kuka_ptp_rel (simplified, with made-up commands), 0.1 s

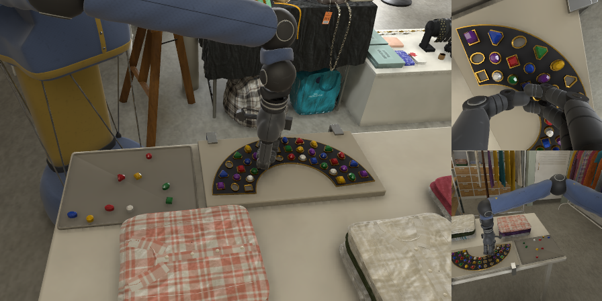R joints 105 4 -115 70 -73 22 35, 892 88 24, -1 0 -100, -53 85 0, 0, tips 0 -6 156, 15 5 158, -15 4 158. Torso joints 520. Base. Camera 1338 -530 725, -52 54 -66, 70 71 3

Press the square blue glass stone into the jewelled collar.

PTP_REL {A1 0.98, A2 0.01, A3 -1.14, A4 0.74, A5 1.01, A6 1.02, A7 0.72}
